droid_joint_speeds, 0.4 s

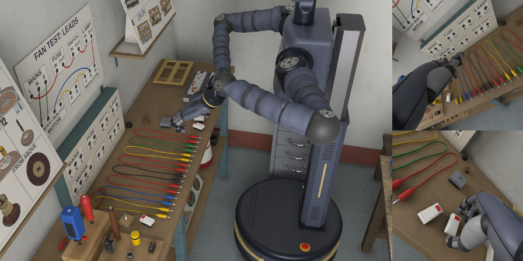R joints 76 19 -110 114 30 -81 104, 443 1 831, 0 0 -100, 100 9 0, 35, tips 15 13 124, 15 81 126, 6 43 74, -10 40 66, -22 39 60. L joints 68 107 -57 136 82 -62 35, 380 390 1069, 0 0 -100, -100 0 0, 0, tips 64 -96 80, 23 -80 105, 5 -84 111, -13 -78 106, -31 -69 91. Torso joints 702. Base. Camera 137 1464 1947, 17 -76 -63, -98 -19 -3

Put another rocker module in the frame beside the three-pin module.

[-0.03, 0.00, -0.01, -0.02, -0.03, 0.01, 0.01, 0.89, 0.000, 0.025, -0.002, 0.002, -0.026, -0.002, 0.000, 0.000, -0.006, 0.000, 0.000, -0.008, 0.002, -0.001, -0.006, 0.00, 0.00, 0.00, 0.00, 0.00, 0.00, 0.00, 1.00, 0.000, 0.000, 0.000, 0.000, 0.000, 0.000, 0.000, 0.000, 0.000, 0.000, 0.000, 0.000, 0.000, 0.000, 0.000, 0.000, 0.000, 0.000, 0.000]
